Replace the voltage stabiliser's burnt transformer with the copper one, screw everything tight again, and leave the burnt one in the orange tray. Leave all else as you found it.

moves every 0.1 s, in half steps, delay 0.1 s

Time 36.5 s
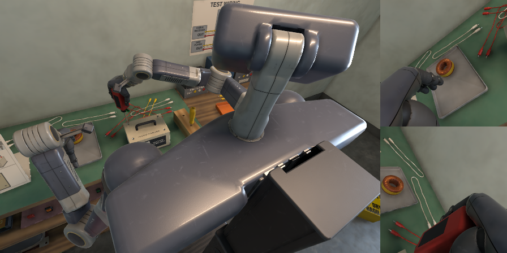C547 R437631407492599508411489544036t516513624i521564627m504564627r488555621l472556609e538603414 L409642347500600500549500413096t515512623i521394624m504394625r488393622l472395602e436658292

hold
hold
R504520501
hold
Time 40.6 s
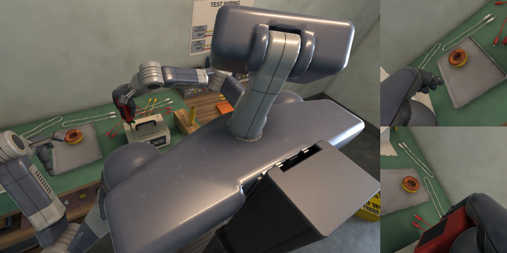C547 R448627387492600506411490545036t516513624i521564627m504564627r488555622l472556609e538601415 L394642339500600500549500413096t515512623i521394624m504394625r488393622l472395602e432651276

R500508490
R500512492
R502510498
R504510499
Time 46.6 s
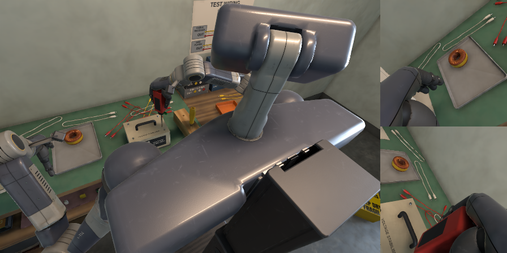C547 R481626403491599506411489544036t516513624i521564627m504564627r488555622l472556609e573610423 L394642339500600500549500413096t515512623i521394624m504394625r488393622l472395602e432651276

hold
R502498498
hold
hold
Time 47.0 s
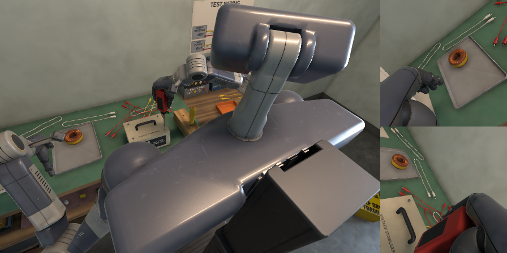C547 R482626403491599506411489544036t516513624i521564627m504564627r488555622l472556609e574610423 L394642339500600500549500413096t515512623i521394624m504394625r488393622l472395602e432651276

R503502495
R500508492
R500510492
R501508496
R504506499
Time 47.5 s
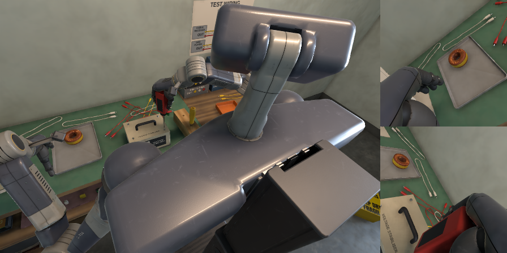C547 R481628402491599506411489544036t516513624i521564627m504564627r488555622l472556609e573611423 L394642339500600500548500413096t515512623i521394624m504394625r488393622l472395602e432651276

R504508499
R504510499
R504512499
R502510500
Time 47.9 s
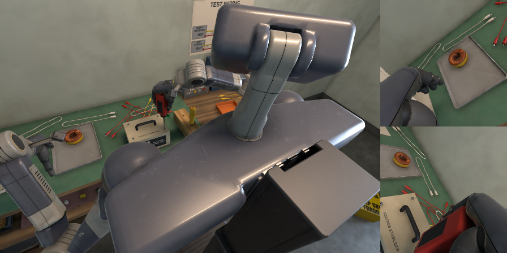C547 R482631402491599506411489544036t516513624i521564627m504564627r488555622l472556609e574612422 L394642339500600500548500413096t515512623i521394624m504394625r488393622l472395602e432651276

R502512500
R502516500
hold
hold
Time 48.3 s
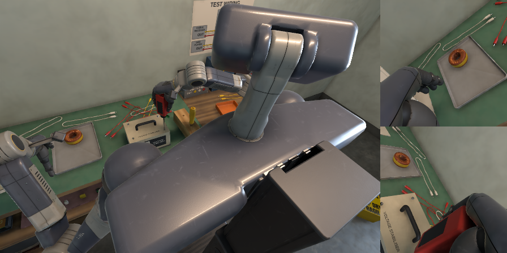C547 R481631402490599506411489544036t516513624i521564627m504564627r488555621l472556609e574613422 L394642339500600500549500413096t515512623i521394624m504394625r488393622l472395602e432651276

R504516499
hold
hold
hold
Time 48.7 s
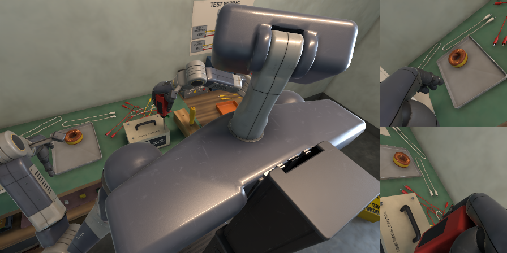C547 R481631402491599506411489544036t516513624i521564627m504564627r488555621l472556609e574613422 L394642339500600500548500413096t515512623i521394624m504394625r488393622l472395602e432651276

hold
R502514500
hold
hold
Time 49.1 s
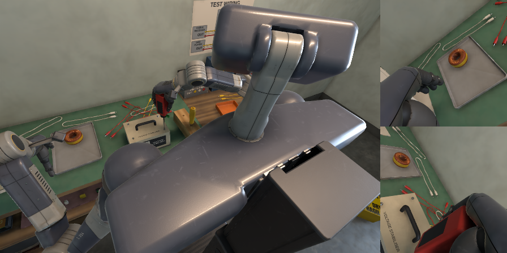C547 R481631402491599506411489544036t516513624i521564627m504564626r488555621l472556609e574613422 L394642339500600500549500413096t515512623i521394624m504394625r488393622l472395602e432651276

hold
hold
hold
hold
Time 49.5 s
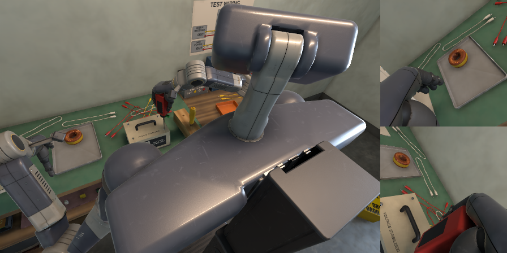C547 R481631402491599506411489544036t516513624i521564627m504564626r488555621l472556609e574613422 L394642339500600500548500413096t515512623i521394624m504394625r488393622l472395602e432651276

R504516499
hold
R504516501
hold
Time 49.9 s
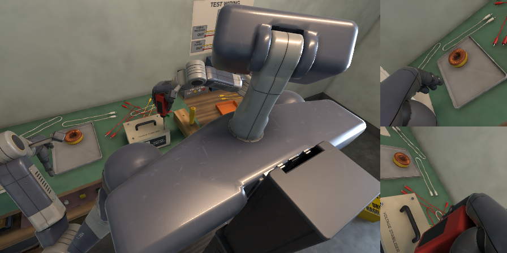C547 R481631402491599506411489544036t516513624i521564627m504564626r488555621l472556609e574613422 L394642339500600500549500413096t515512623i521394624m504394625r488393622l472395602e432651276

R504516499
hold
hold
hold
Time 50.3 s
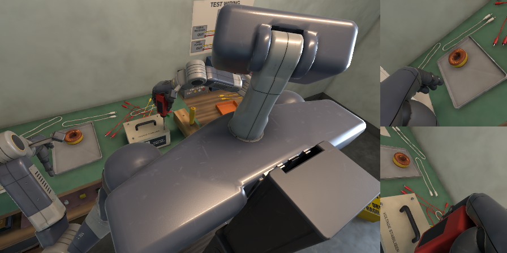C547 R481631402491599506411489544036t516513624i521564627m504564627r488555621l472556609e574613422 L394642339500600500549500413096t515512623i521394624m504394625r488393622l472395602e432651276

hold
hold
hold
hold
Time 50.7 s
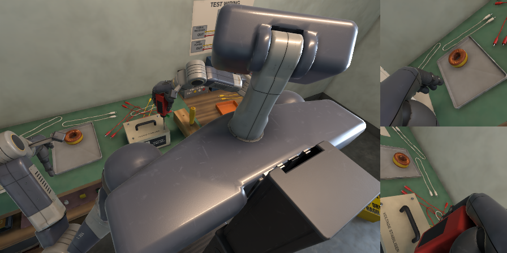C547 R481631402491599506411489544036t516513624i521564627m504564627r488555621l472556609e574613422 L394642339500600500549500413096t515512623i521394624m504394625r488393622l472395602e432651276

hold
R504514499
hold
R502516500
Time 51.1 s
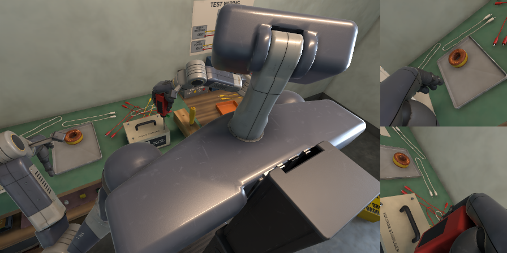C547 R481631402491599506411489544036t516513624i521564627m504564627r488555621l472556609e574613422 L394642339500600500549500413096t515512623i521394624m504394625r488393622l472395602e432651276

hold
hold
hold
hold
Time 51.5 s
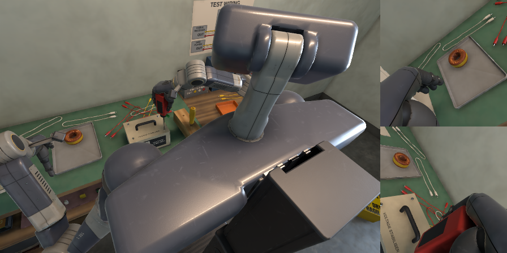C547 R481631402491599506411489544036t516513624i521564627m504564627r488555621l472556609e574613422 L394642339500600500549500413096t515512623i521394624m504394625r488393622l472395602e432651276

hold
hold
hold
hold
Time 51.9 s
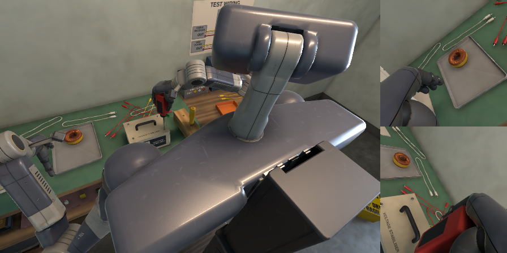C547 R481631402491599506411489544036t516513624i521564627m504564627r488555621l472556609e574613422 L394642339500600500548500413096t515512623i521394624m504394625r488393622l472395602e432651276

hold
R504492499 L523498512e498494488
R510470500 L546498525e498494488
R540462504498506500500 L557498529e497494495
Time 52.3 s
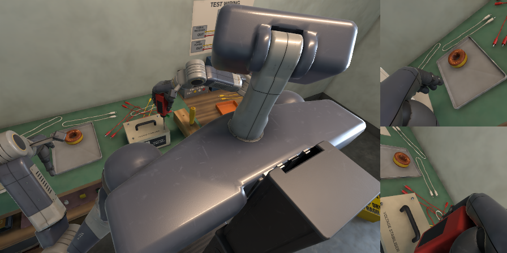C547 R481630402492599506411490544036t516513624i521564627m504564627r488555621l472556609e573612422 L396642340500600500548500413096t515512623i521394624m504394625r488393622l472395602e432650275

R577466509498514500500 L558496527e494490493
R600478512498518498500 L551496522e495490497
R609484515498518498500 L538498517
R609488515497518496500 L520500510
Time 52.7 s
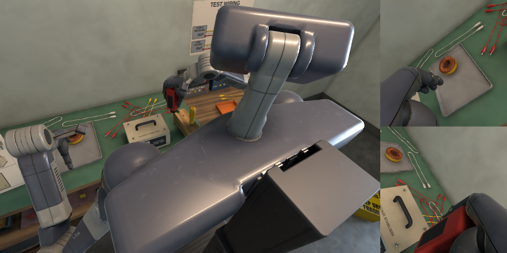C547 R498623404492600505416491553036t516513624i521564627m504564627r488555622l472556609e588611421 L408642347500600500549500413096t515512623i521394624m504394625r488393622l472395602e431649274

R609490517497520496500e591516474
R608488521497520496500e605500463
R609488525497520496500e612488449 L502500498
R608488531497520496500e606498440
